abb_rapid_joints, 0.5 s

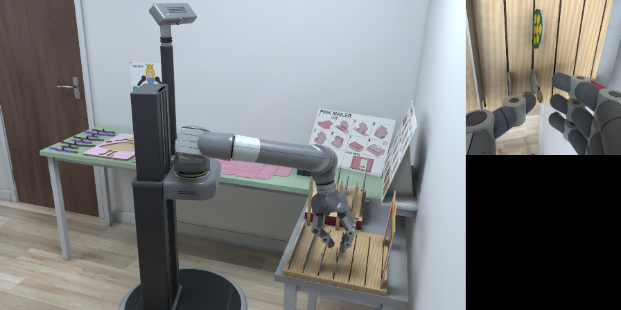R joints 84 67 82 87 -94 82 -9, 601 -407 121, 25 -6 -97, 94 -23 26, 18, tips 0 -22 176, 30 19 178, 0 19 178, -30 19 178. Torso joints 646. Base. Camera 380 -1638 858, -9 93 -35, 100 9 0
MoveAbsJ [83.6,67.2,81.7,86.6,-94.0,81.9,-8.8], vmax, fine, tool0;
g_MoveTo 17.9;
Set_thumb [0.0,-22.0,175.9];
Set_index [30.3,19.2,178.3];
Set_middle [0.0,19.2,177.8];
Set_ring [-30.3,19.5,178.3];
Set_torso [645.9];
Set_base [0.0,0.0,0.0];

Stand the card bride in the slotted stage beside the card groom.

MoveAbsJ [83.8,69.2,81.2,87.7,-95.8,80.5,-7.2], vmax, fine, tool0;
g_MoveTo 18.2;
Set_thumb [0.0,-21.8,175.9];
Set_index [30.3,18.9,178.2];
Set_middle [0.0,19.3,177.7];
Set_ring [-30.3,19.0,178.3];
